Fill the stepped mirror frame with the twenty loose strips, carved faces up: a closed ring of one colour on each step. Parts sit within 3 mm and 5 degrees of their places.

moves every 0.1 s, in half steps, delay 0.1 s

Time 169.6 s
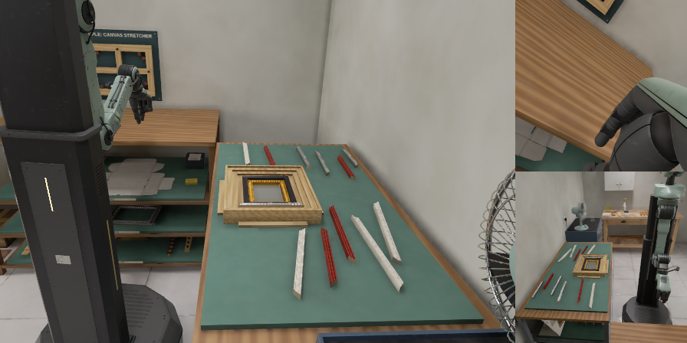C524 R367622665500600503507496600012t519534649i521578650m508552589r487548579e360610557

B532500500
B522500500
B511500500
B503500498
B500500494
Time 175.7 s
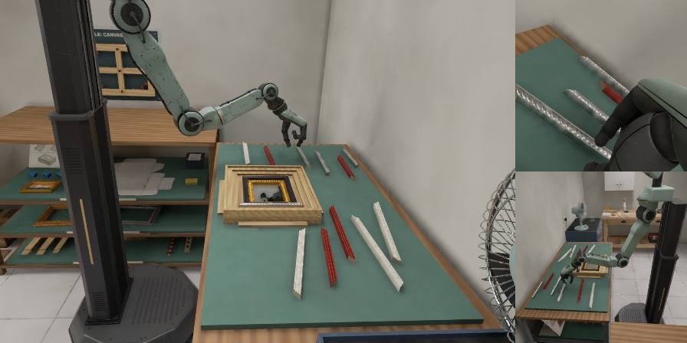C524 R547634627503600500599497510012t519534649i521578650m508552589r487548579e438601583

R534510548
R519504523
R508500507
R500500500
hold
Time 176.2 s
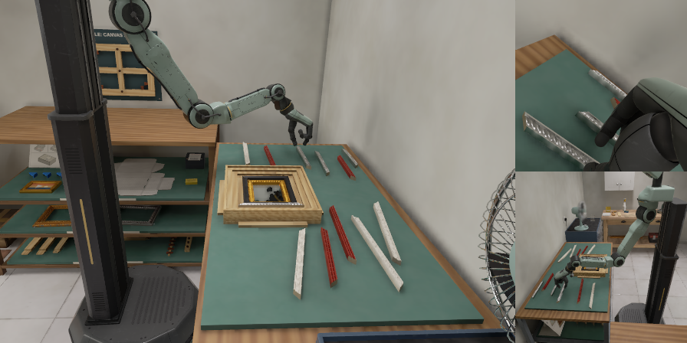C524 R553636637503600500599497510012t519534649i521578650m508552589r487548579e447595590

hold
hold
B503500500
B508500500
B512500501
B509500502
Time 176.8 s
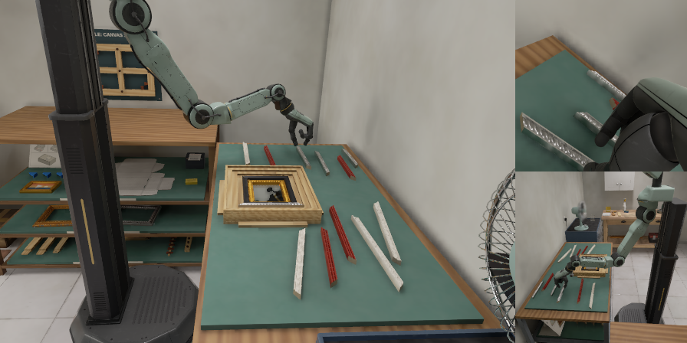C524 R555636636504600500599496510012t519534649i521578650m508552589r487548579e448595590

hold
hold
hold
hold
hold
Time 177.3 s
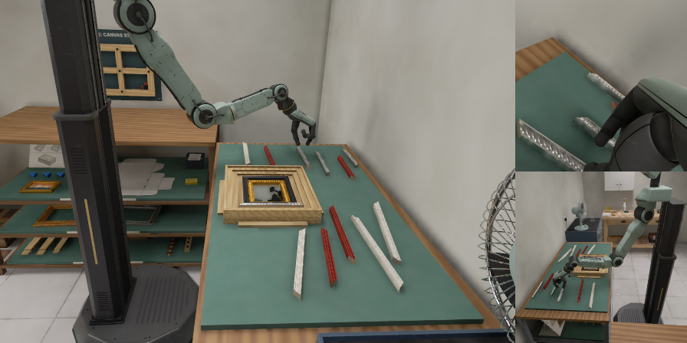C524 R556636638504600500599496511012t519534649i521578650m508552589r487548579e450595591

hold
hold
hold
hold
R501512494
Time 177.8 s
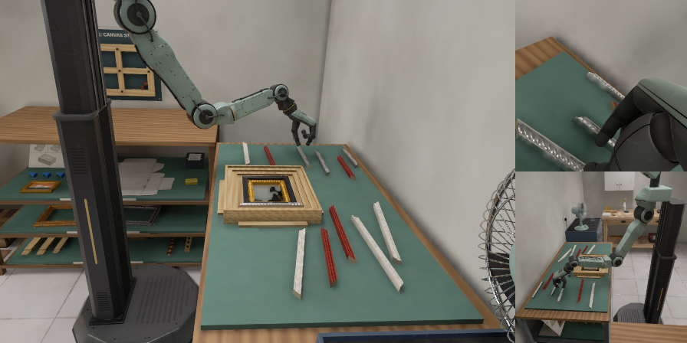C524 R557636637504600500599496510012t519534649i521578650m508552589r487548579e450595591

R503526488
R501534482
R501534479
R499534483
R499530490
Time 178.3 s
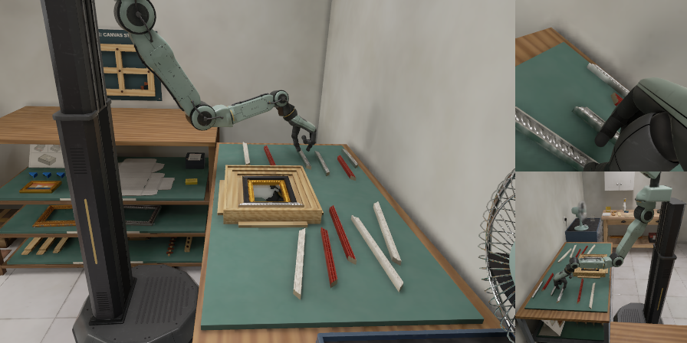C524 R557643634503600500599497510012t519534649i521578650m508552589r487548579e449596589

R500522496
R501514498
R500506500
hold
hold
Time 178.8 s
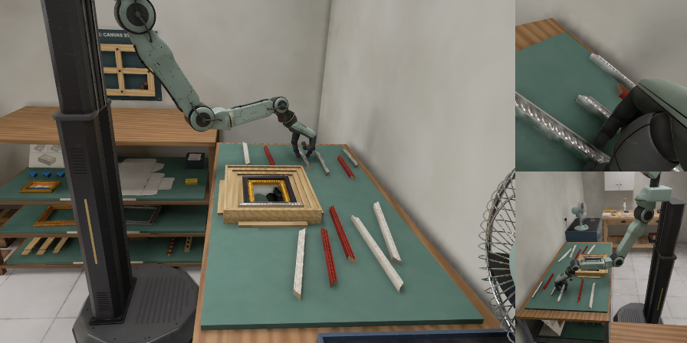C524 R557648632504600500599496510012t519534649i521578650m508552589r487548579e448597588

R500500500t500503500i500497500
Rt500505500i500495500
hold
Rt500504500i501495500
Rt500504500i501495500
Rt500503499i500496499
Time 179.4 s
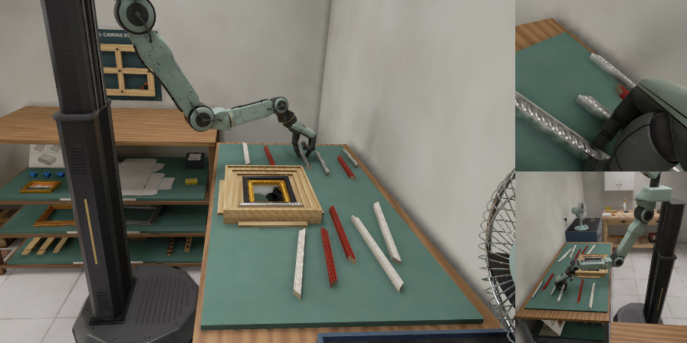C524 R557648632504600500599496510005t520538649i521574650m508552589r487548579e448597588

Rt501510497i501490496m500500497r500500497
Rt502516495i503484494m501500496r500500496
Rt502517494i503484494
Rt502518494i503484494m500500496r500500497
Rm500500496r500500497
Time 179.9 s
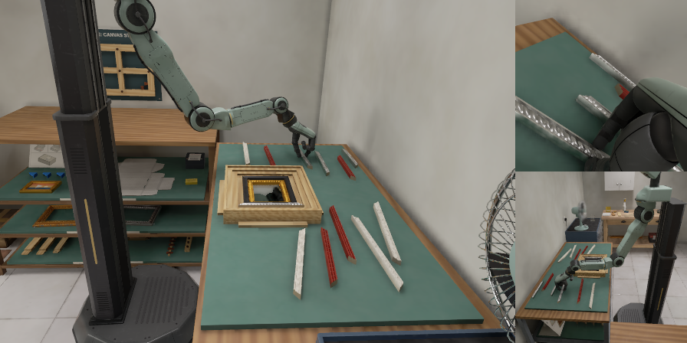C524 R557648632504600500599496510003t520540648i522571650m508552586r487548576e448597588

Rt502517495m500500496r500500497
Rm500500496r500501497
R500494500m500500496r500501497
R500484500
R500466500m500500497r500501497
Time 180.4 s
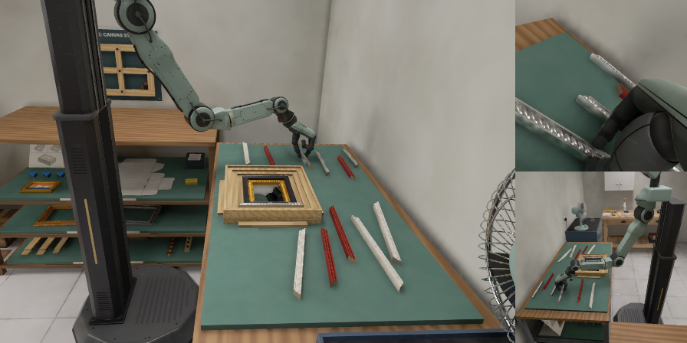C524 R557648632504600500599496510003t519540648i522571650m508553580r487549571e448597588

R499444497
R497434486m500501498
R494436468499502502500r500502499
R490452443
R486474415500502500500
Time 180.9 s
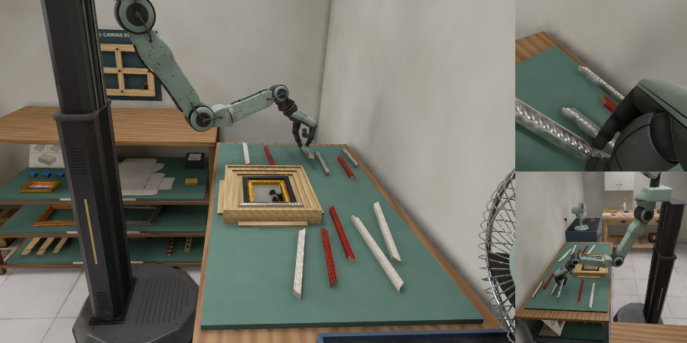C524 R556632628504600500599496510003t520540648i522571650m508554576r487551568e448598585

R484490395500502500500
R482498386501502503500
R480498385499504502500
R480498385
R481498388500502500500
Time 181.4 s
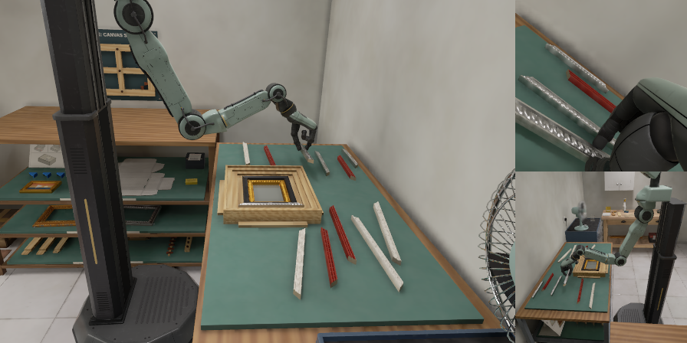C524 R552630601504600500600496507003t519540648i522571650m508554576r487552568e441602575

R481498388500504500500
R480498385499504502500
R482496386t504517495i502484495
R482498386499502502500
R482498386497504501500
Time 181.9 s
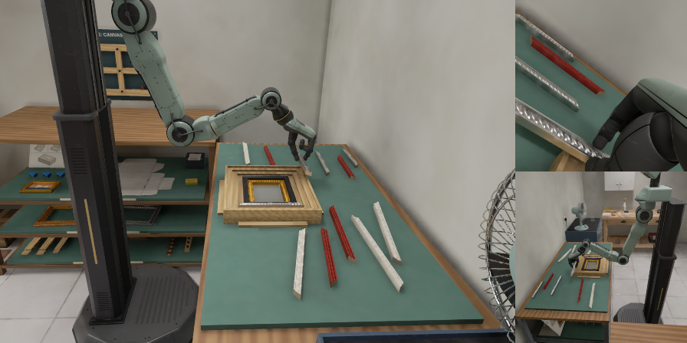C524 R547629570503600501600497505003t520540648i522571650m508554576r487552568e435605565

R480498390
R481500393500504500500
R484508406
R490522431
R494528459
